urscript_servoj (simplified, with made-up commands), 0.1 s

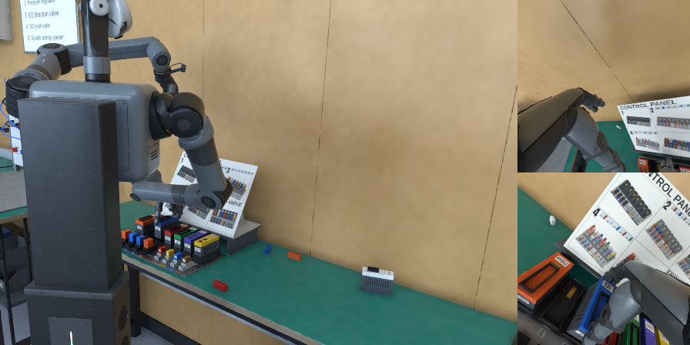R joints 24 20 -61 91 -7 -89 98, 519 -55 113, 1 0 -100, 85 -53 0, 96, tips 17 -12 122, 29 101 125, 6 100 125, -14 43 56. L joints 107 40 -75 76 -102 81 -120, 605 -52 551, 0 0 -100, -100 0 0, 96, tips 17 13 122, 29 -106 123, 6 -107 125, -18 -107 121. Torso joints 814. Base. Camera -993 -453 694, 97 2 -24, 4 -100 4
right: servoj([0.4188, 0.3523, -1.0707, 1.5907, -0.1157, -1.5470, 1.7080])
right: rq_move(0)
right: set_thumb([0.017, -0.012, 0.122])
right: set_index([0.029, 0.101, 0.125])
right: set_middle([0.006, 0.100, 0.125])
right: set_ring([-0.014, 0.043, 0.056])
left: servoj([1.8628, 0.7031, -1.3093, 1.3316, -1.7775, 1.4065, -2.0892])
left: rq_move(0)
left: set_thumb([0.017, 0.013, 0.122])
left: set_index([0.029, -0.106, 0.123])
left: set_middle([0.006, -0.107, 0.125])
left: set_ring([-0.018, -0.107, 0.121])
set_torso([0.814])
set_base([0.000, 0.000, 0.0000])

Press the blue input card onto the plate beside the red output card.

right: servoj([0.4182, 0.3530, -1.0699, 1.5933, -0.1158, -1.5483, 1.7073])
right: rq_move(39)
right: set_thumb([0.019, 0.029, 0.126])
right: set_index([0.028, 0.084, 0.128])
right: set_middle([0.006, 0.080, 0.124])
right: set_ring([-0.013, 0.042, 0.057])
left: servoj([1.8627, 0.7043, -1.3091, 1.3333, -1.7775, 1.4066, -2.0886])
set_base([0.000, 0.000, 0.0005])
